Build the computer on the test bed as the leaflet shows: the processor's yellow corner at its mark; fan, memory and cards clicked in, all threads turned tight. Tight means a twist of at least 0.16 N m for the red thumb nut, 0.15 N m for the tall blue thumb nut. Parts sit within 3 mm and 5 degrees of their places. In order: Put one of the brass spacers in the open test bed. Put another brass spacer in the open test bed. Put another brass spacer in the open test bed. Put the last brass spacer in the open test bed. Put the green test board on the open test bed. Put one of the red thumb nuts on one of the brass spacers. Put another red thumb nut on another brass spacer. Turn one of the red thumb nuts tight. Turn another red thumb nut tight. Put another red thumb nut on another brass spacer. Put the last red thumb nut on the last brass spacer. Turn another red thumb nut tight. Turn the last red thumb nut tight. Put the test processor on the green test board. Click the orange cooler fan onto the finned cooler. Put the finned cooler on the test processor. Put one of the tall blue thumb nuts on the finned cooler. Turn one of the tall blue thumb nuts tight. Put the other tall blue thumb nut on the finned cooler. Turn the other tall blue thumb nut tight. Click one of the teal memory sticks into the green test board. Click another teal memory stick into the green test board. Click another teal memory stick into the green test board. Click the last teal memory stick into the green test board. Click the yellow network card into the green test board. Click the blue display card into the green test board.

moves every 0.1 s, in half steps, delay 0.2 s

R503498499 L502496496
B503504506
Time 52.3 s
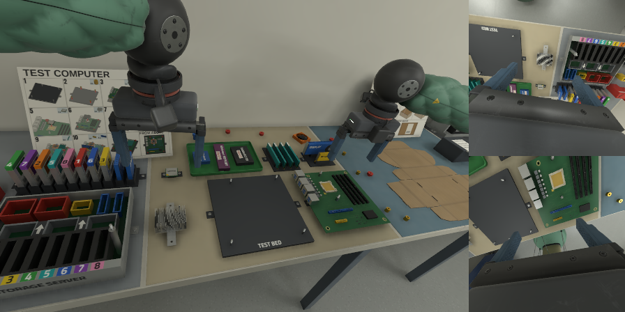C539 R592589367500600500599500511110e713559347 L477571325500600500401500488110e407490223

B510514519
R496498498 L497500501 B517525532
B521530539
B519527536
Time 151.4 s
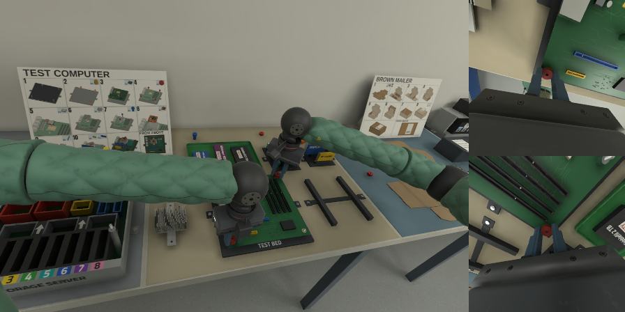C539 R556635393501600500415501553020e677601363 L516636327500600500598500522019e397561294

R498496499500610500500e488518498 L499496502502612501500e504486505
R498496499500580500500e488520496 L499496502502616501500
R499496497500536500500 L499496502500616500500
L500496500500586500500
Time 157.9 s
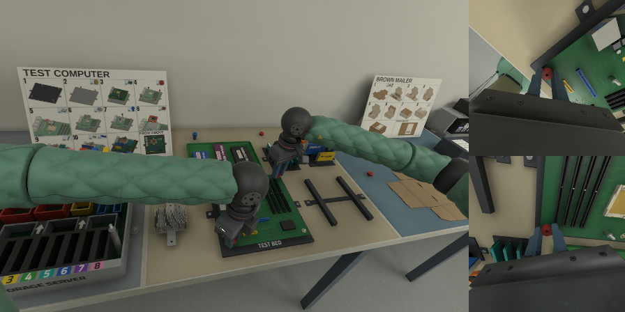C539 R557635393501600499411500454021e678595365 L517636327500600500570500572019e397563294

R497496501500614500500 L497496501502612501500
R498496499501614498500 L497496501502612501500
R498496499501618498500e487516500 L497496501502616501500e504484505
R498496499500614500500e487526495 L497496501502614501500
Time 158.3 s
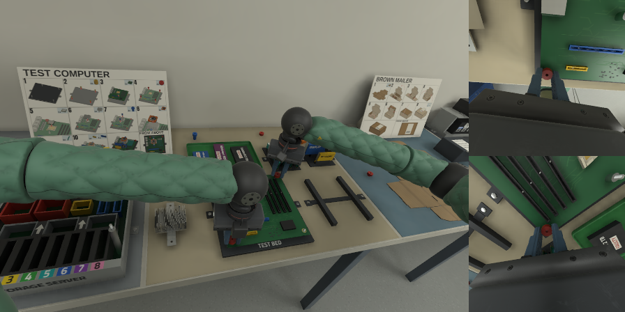C539 R556635393500600499406500533021e677599364 L516636327500600500600500499019e397560295

R498496499500616500500 L500496500500614500500
R500496500500612500500 L500496500500610500500
R498496499500580500500 L500496500500580500500
R498496499500536500500
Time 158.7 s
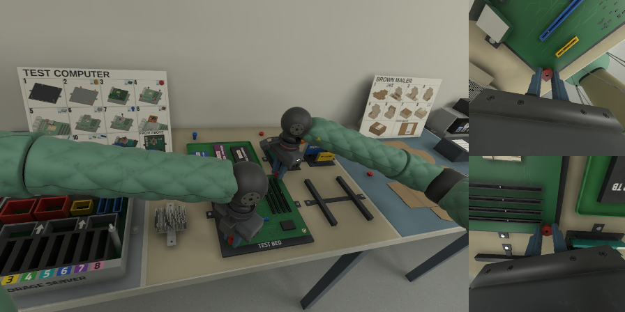C539 R556635393500600500459500591021e676604363 L516636327500600500568500426019e398557295

L500496500500508500500
R499496497502502501500
hold
hold
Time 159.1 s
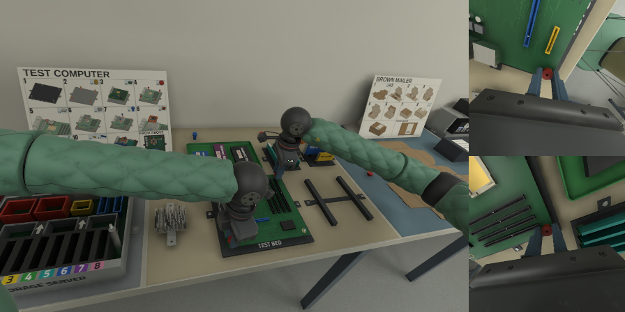C539 R556635393500600500494500600021e675607362 L516636327500600500537500407019e398556295

R501496498500454500510 L500496500502454501510e500504500
R501496498500410500507e500480509 L500496500502408501509
R501496498500390500500 L500496500502386501500
R498492499500386500500 L500496500502384501500
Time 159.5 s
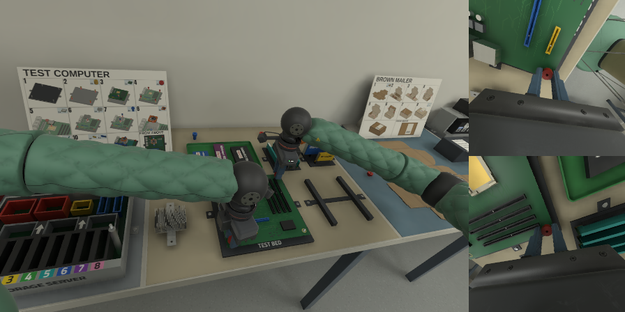C539 R556635393500600500483500599023e675606362 L516636327500600500547500412019e398556295

R499500497500388500500 L500500496500386500500
R500496500499386502500 L501496498500386500500
R501496498499386502500 L501496498500386500500e498516499
R501498498500384500500 L502498496502386501500
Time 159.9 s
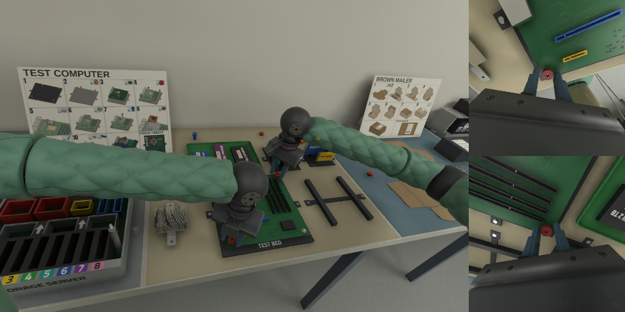C539 R556635393501600500418501557028e676601364 L516636327500600500596500473028e397559295

R501498498502384501500 L501496498502384501500
R501498498502386501500 L501498498502386501500
R503496499500386500500 L501498498500384500500e500514500
R501496498500388500500e499480506 L501498498500386500500
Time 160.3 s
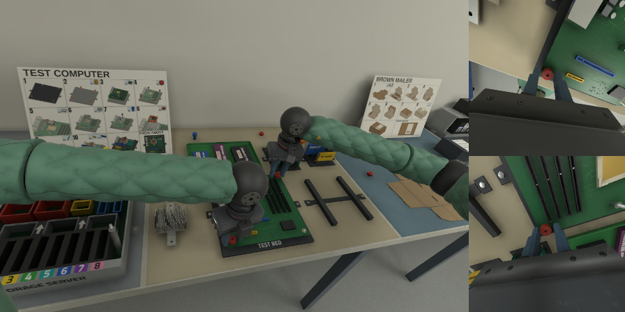C539 R556635393500600500402500479028e678596365 L516636327500600500586500551028e397562294

R501496498499386502500 L501496498500386500500
R501494498499388502500 L501496498502388501500
R502500496500386500500 L502500496502386501500
R501496498500386500500 L501498498500384500500
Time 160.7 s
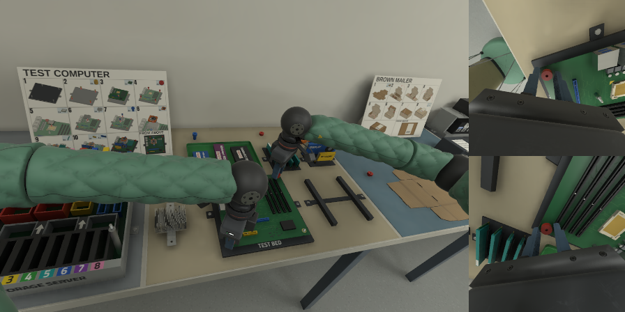C539 R556635393500600500448500415028e679591365 L516636328500600500521500598028e397564294

R499496497500386500500 L501496498500386500500e501520498
R501496498500384500500 L501498498500386500500
R501496498500386500500 L501498498502386501500e500512500
R501498498500396500483 L501498498502394501483
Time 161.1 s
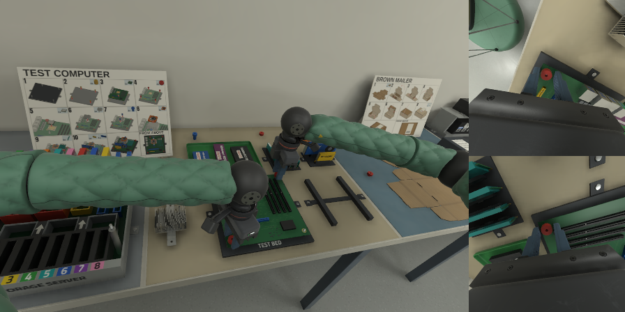C539 R556635393500600500526500403028e679588366 L516636327500600500443500582028e396568293

R500498500500432500500 L501498498500432500500
R501496498500472500500 L501498498500472500500
R501498498
R498498499500508500500 L498498499500508500500
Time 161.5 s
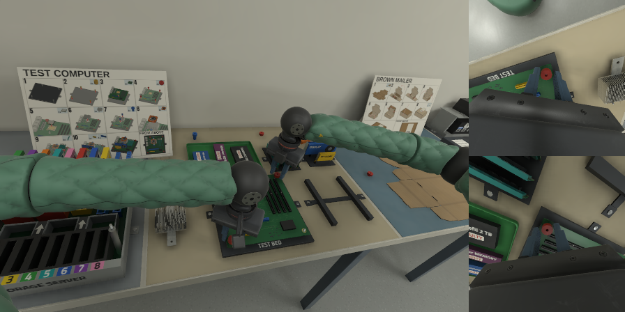C539 R556635393500600500582500442024e679585367 L516636327500600500404500527020e397571293

R498498499500546500500 L498498499500546500500
R498498499500588500500 L498498499500588500500e499488502
R498498499500610500500e494518499 L498498499500610500500
R498498499500616500500 L500498500500616500500
